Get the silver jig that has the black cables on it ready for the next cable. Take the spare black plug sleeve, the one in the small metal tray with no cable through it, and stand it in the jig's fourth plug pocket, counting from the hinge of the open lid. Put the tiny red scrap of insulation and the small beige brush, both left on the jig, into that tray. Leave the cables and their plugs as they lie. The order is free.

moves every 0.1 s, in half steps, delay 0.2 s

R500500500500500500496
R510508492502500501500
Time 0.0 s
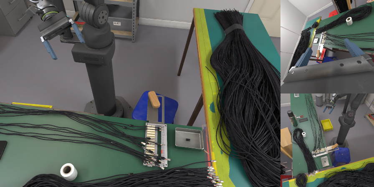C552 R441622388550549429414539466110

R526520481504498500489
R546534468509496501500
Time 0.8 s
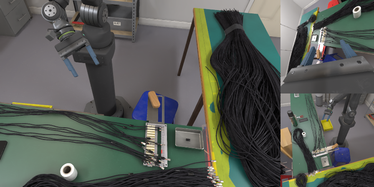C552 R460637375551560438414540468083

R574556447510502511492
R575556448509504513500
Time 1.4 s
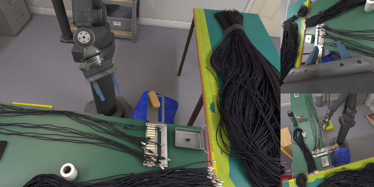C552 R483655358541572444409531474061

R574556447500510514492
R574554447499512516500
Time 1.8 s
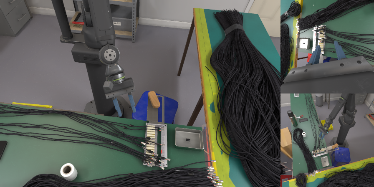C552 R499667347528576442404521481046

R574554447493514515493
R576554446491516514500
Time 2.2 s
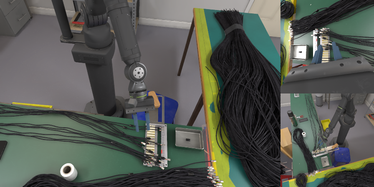C552 R515679336514577438401510490032

R570550452489518510500
R555540461489514507500
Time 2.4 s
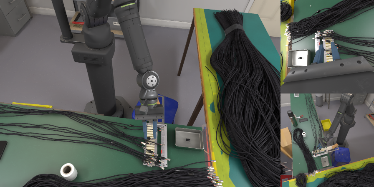C552 R522685331506575434400505496025

R540530471492510505500
R521516482496506502500
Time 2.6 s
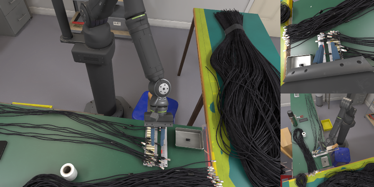C552 R529690326500573432400502502025

R509506494497504501497
hold
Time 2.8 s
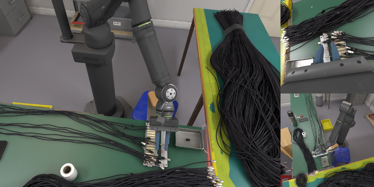C552 R533693323496571430400500506025

hold
hold
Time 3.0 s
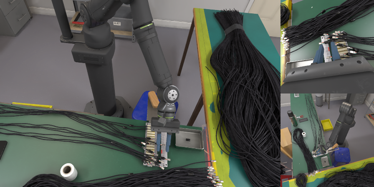C552 R533693323495571429400500507025

hold
hold
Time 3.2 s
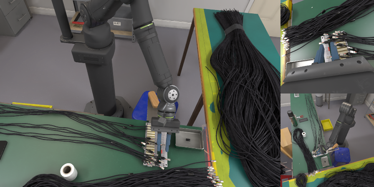C552 R533693323495571429400500507022

R500514500500500500496
R500526500
R500526500500500500496
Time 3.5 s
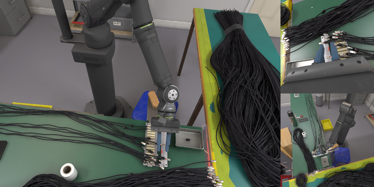C552 R533693323495571429400500507018

R500518500
R500512500
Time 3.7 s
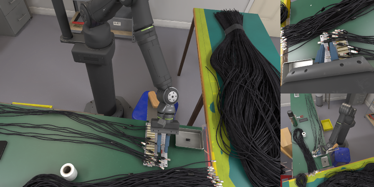C552 R533697323495571429400500507014

hold
hold
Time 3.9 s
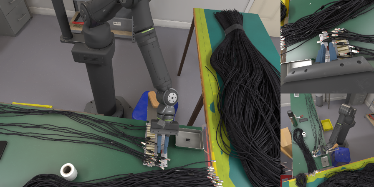C552 R533698323495571429400500507014

R500500500500500500496
hold
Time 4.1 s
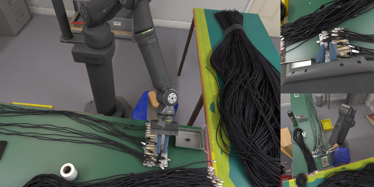C552 R533699323495571429400500507014

R500500500500500500497
hold
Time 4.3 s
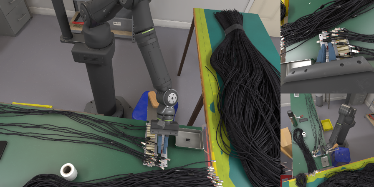C552 R533699323495571429400500507010

R500500500500500500497
hold
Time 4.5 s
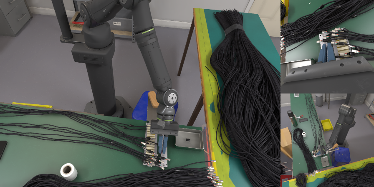C552 R533699323495571429400500507005

hold
hold
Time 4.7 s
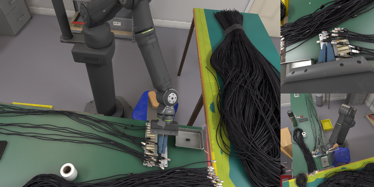C552 R533699323495571429400500507003

R502476501501492498500
R506454502501480498505
R520450506502464497500
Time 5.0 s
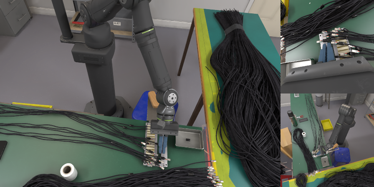C552 R533699323496571429400500506003

R537468512504450498500
R548482514506444499500
